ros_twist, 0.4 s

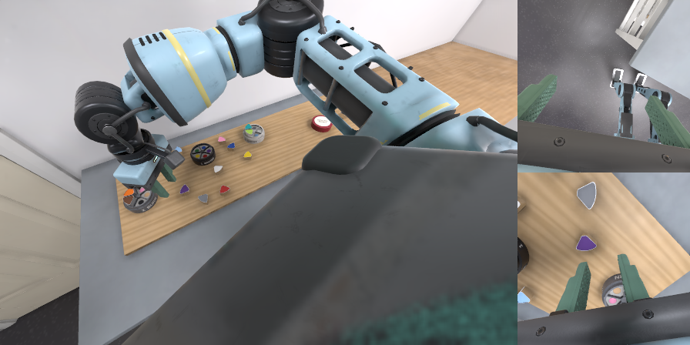R 501 -54 885, 0 0 -100, -62 79 0, 35. L 360 318 998, -1 0 -100, 0 -100 0, 110. Base. Head -46 54. Camera 181 -52 1252, 41 -42 -81, -72 -70 0

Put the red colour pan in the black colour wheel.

right_twist: {linear: {x: -0.148, y: -0.208, z: -0.031}, angular: {x: 0.00, y: 0.01, z: 1.21}}
right_gripper: {position: 0.035}
left_twist: {linear: {x: 0.000, y: 0.000, z: 0.000}, angular: {x: 0.00, y: 0.00, z: 0.00}}
left_gripper: {position: 0.110}
cmd_vel: {linear: {x: 0.000, y: 0.000}, angular: {z: 0.000}}
head: {pan: 0.00, tilt: 0.00}
